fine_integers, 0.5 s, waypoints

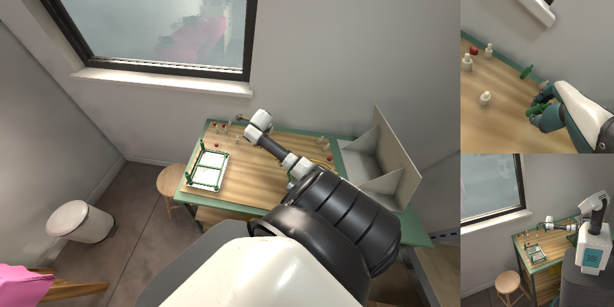R 408 -551 104, 0 -1 -100, 49 -87 0, 11, tips 15 33 124, 24 60 125, 6 59 125, -10 42 56, -22 42 51. Base. Head -40 52. Camera 52 -55 705, 47 -40 -79, -64 -77 0
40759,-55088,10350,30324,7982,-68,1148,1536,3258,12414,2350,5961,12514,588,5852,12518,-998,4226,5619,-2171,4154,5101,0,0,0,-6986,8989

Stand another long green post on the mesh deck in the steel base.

44243,-42968,10728,30022,9144,-103,0,1528,4559,12014,2250,5359,12313,564,5044,12173,-996,4325,5573,-2129,4147,5092,11,-5,2,-6979,8989
